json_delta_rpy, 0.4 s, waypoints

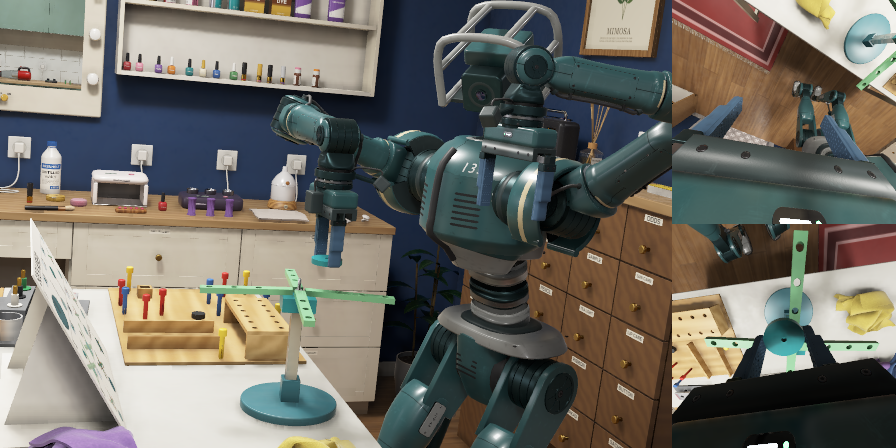R 427 56 273, 0 0 -100, 17 99 0, 53. L 297 349 418, 0 0 -100, 0 -100 0, 110. Base. Camera 1265 1336 603, -54 -82 -17, -84 54 10

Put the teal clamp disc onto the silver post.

{"right": {"position": {"x": 0.8, "y": 5.4, "z": -9.0}, "rotation": {"roll": 0.7, "pitch": -0.3, "yaw": 0.4}, "grip": 0.39}, "left": {"position": {"x": 0.0, "y": -0.3, "z": 0.1}, "rotation": {"roll": -0.1, "pitch": 0.0, "yaw": 0.0}}}
